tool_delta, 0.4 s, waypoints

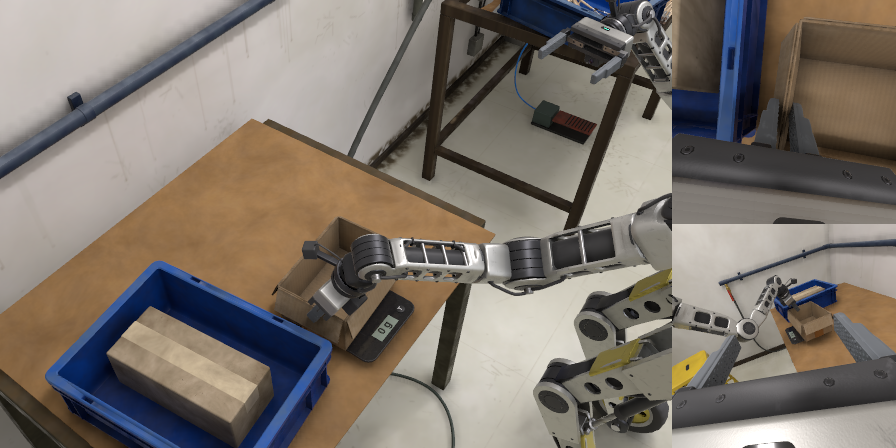R 442 744 1110, -75 10 -65, -65 4 76, 110. L -43 1009 723, -44 89 13, 57 17 80, 14. Camera 1130, -1 73 68, 100 1 0

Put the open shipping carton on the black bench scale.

R500500500 L496501508500501500524
